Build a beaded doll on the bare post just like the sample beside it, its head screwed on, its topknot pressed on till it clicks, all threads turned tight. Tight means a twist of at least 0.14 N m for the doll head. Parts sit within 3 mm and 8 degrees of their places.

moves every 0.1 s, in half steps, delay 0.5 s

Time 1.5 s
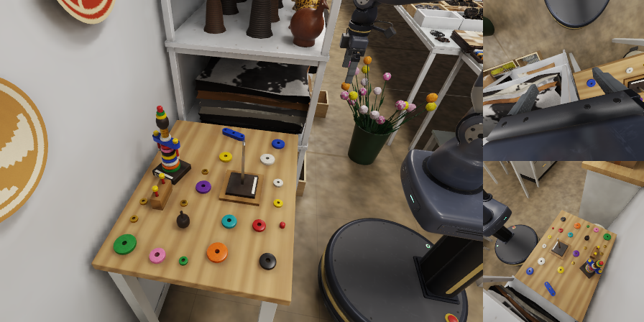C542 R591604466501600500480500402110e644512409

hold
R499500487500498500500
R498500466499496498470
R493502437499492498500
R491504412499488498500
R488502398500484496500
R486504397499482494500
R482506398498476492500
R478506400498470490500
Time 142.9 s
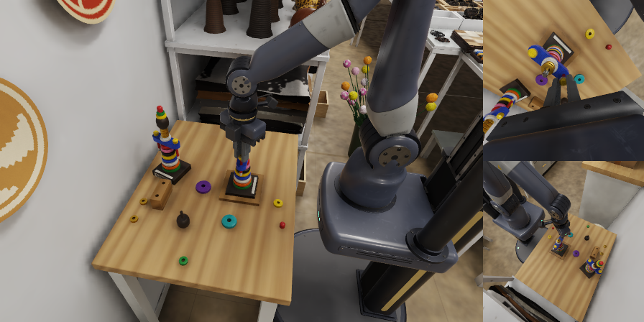C542 R504629388501600500575499434015e565513380

hold
hold
R497480499
R491462491
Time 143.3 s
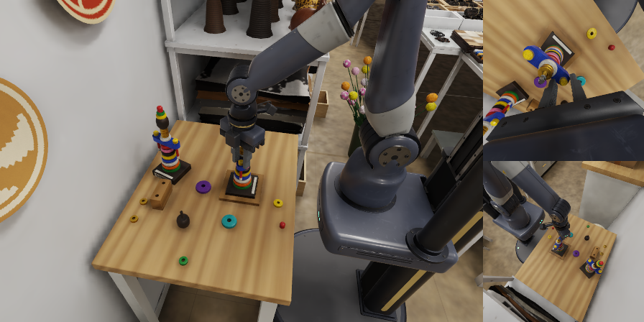C542 R504632388501600500575499434028e563513380

R476464476501502502500
R457478463499508503500
R432502456496518502500
R416526455495526502517
R408540463495532504500
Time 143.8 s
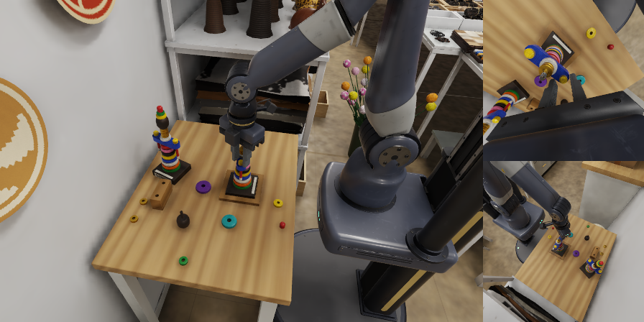C542 R503628387501600500575499434028e565512379

R408542472496534506500
R406546481495536509500
R404548491495536509500
R404548502497536508500
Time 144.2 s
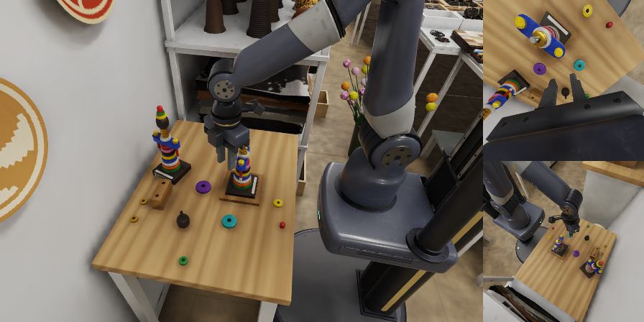C542 R492627379500600499568499427028e560514378

R405550513497536508500
R407550523497534508500
R410548528497534508500
R410548530500534509500
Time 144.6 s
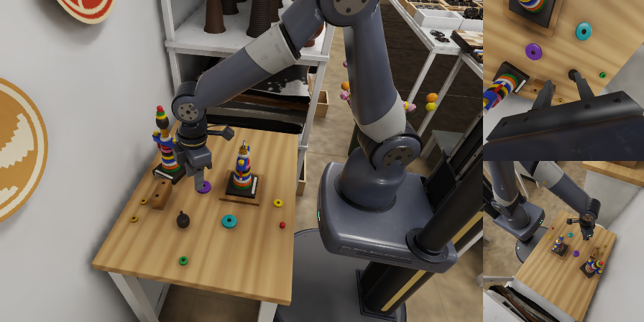C542 R471637373495600497547500412045e541523376

R413546531500532509500
R432536524499526507500
R454524519501518506500
R477510513502508504500
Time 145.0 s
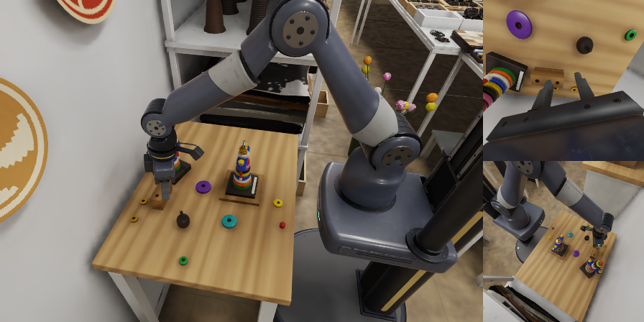C542 R450648376489599497522499402045e525536377

hold
R501498502
hold
hold
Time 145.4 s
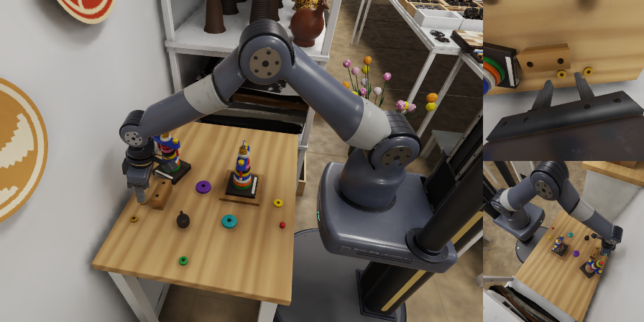C542 R433657381485599500500500400045e513551379

hold
R503498501
hold
R503496501
hold
R503498501
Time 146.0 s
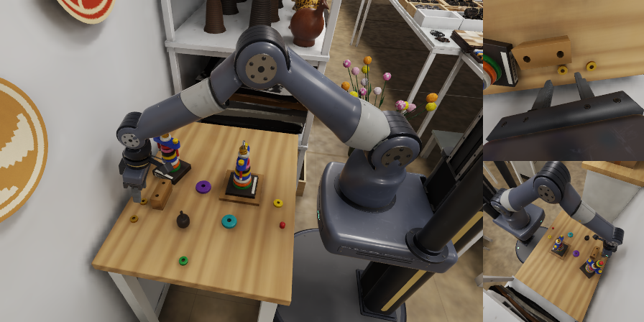C542 R431658382483599501498500400045e511553379

hold
R503506501
R503516501
R502526499500502500493
R500528500
R501526502
R503524501
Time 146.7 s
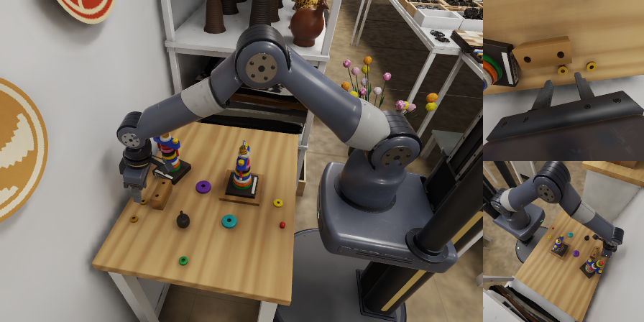C542 R431658382483599501498500400045e511553379

R503518501
hold
hold
R503498501500500500474
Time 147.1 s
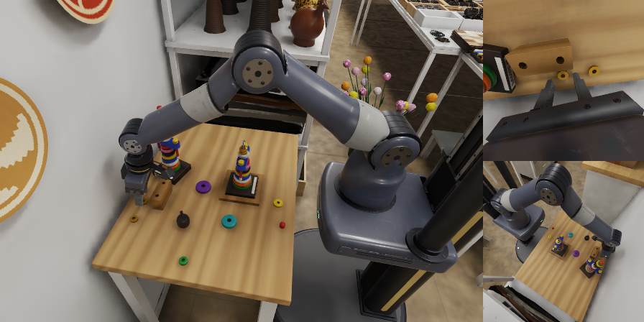C542 R431664382484599501498500400038e509557379

hold
hold
hold
hold
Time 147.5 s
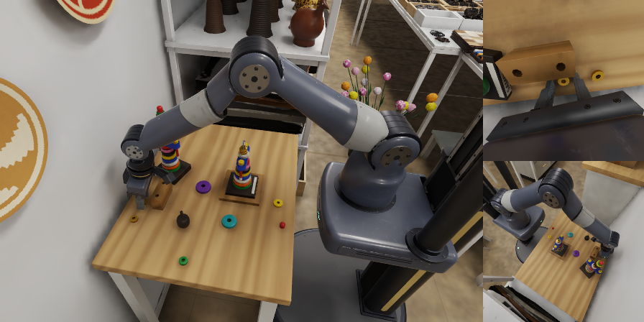C542 R431667382484599501498500400038e508558379

hold
hold
hold
R497478493
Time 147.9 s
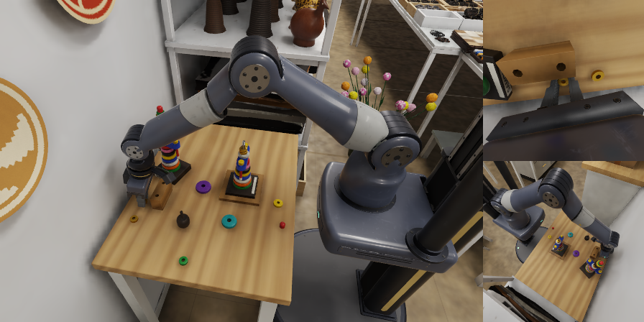C542 R431667382484599501498500400021e508558379

R494456483
R499434478
R513422481
R543420493
R570428508
R583434519
R588442524
